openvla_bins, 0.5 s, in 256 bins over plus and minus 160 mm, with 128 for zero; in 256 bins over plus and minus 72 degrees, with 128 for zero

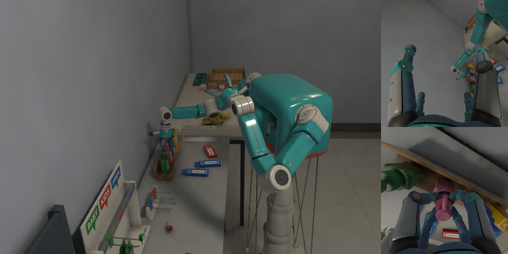R -136 121 2113, 4 91 42, 44 -39 81, 31, tips 0 -23 122, 22 0 122, 0 21 122, -22 0 122. L 138 -147 1545, -27 -34 90, 95 5 30, 126, tips 0 73 123, 73 0 123, 0 -73 123, -73 0 123. Base. Camera 1956, -5 -90 -43

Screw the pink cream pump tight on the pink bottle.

128 128 129 127 98 114 119 128 119 129 138 128 129 128 139 129 117 128 129 128 128 128 128 128 128 255 128 128 128 128 128 128 128 128 128 128 128 128 128 128 128
